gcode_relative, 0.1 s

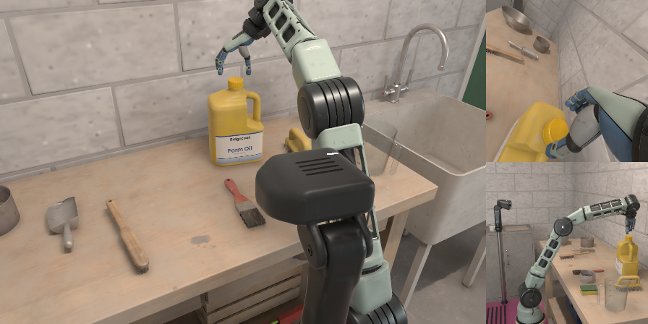R 902 -72 1181, 0 0 -100, 51 86 0, 68, tips 13 -1 104, 18 79 105, 3 79 106, -10 80 102, -23 81 89. Camera -75 411 1560, 75 -39 -54, -46 -89 1

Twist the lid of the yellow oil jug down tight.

G91 G1 X-0.4 Y-1.5 Z0.0 A-0.1 B0.2 C9.0 S68.5
